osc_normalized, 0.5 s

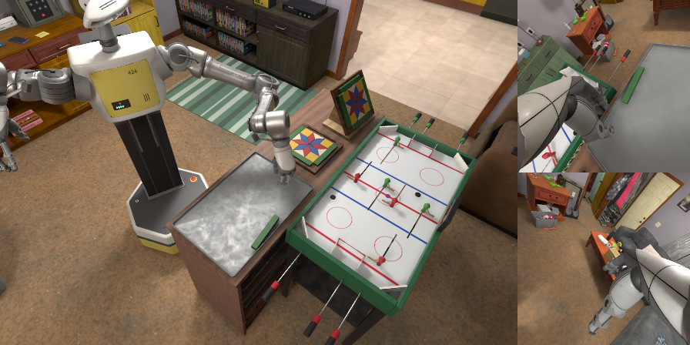R 376 -368 437, -1 0 -100, 91 -42 0, 104, tips 9 -10 133, 25 112 135, 7 113 135, -11 113 131. L 662 399 191, -22 1 -98, -97 4 22, 29, tips 15 -28 134, 26 -73 135, 7 -74 135, -10 -43 71. Base. Camera 1293 -21 1129, -56 30 -77, 46 89 0

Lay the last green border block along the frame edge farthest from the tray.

[0.000, -0.005, -0.001, 0.000, 0.000, 0.000, -1.00, 0.000, 0.000, 0.000, 0.000, 0.000, 0.000, 0.000, 0.000, 0.000, 0.000, 0.000, 0.000, 0.364, -0.480, -0.302, 0.011, -0.083, 0.558, 0.42, 0.000, 0.000, 0.000, 0.000, 0.000, 0.000, 0.000, 0.000, 0.000, 0.000, 0.000, 0.000, 0.000, 0.000, 0.000]
